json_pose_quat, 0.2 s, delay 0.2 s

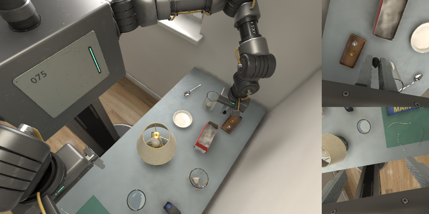R 348 -168 439, 0 0 -100, 0 -100 0, 110. L 499 386 167, -1 0 -100, -98 -17 1, 13. Base. Camera 506 -93 840, -31 40 -86, 78 63 1
{"right": {"position": [0.348, -0.168, 0.439], "rotation": [0.001, -1.000, 0.000, -0.001], "gripper": 0.110}, "left": {"position": [0.499, 0.386, 0.167], "rotation": [0.005, 0.766, -0.643, -0.003], "gripper": 0.013}, "base": [0.000, 0.000, 0.000]}

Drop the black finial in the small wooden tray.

{"right": {"position": [0.349, -0.168, 0.439]}, "left": {"position": [0.543, 0.468, 0.123], "rotation": [0.000, 0.725, -0.689, -0.002], "gripper": 0.009}}
